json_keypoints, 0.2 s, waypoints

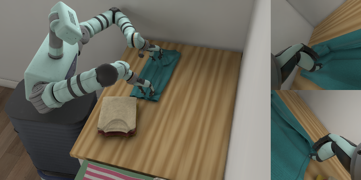R 506 54 35, 13 0 -99, 99 -4 13, 18, tips 13 24 104, 18 54 105, 3 55 105. L 520 322 42, 12 7 -99, -86 -50 -14, 17, tips 12 -24 104, 18 -54 105, 3 -54 105. Base. Camera 724 -1027 1211, -17 67 -72, 98 18 -7
{"right": {"points": [489.6, 54.9, 154.3, 487.0, 55.1, 32.8, 524.3, 53.7, 37.9], "thumb": [12.8, 24.3, 104.1], "index": [17.7, 54.3, 104.9], "middle": [3.4, 54.8, 105.0]}, "left": {"points": [505.8, 313.3, 161.0, 503.9, 312.5, 39.5, 535.8, 331.1, 44.7], "thumb": [12.5, -24.4, 104.1], "index": [17.7, -54.3, 105.1], "middle": [3.4, -54.3, 105.0]}, "base": [0.0, 0.0, 0.000]}

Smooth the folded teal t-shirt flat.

{"right": {"points": [490.0, 55.1, 169.1, 483.0, 55.4, 47.5, 524.3, 53.8, 52.2], "thumb": [12.8, 21.8, 104.1], "index": [17.7, 56.8, 104.9], "middle": [3.4, 55.8, 105.0]}, "left": {"points": [505.1, 314.1, 176.2, 499.4, 310.9, 54.6, 535.1, 331.3, 59.4], "thumb": [12.4, -21.9, 104.1], "index": [17.7, -56.8, 105.1], "middle": [3.3, -56.9, 105.0]}}
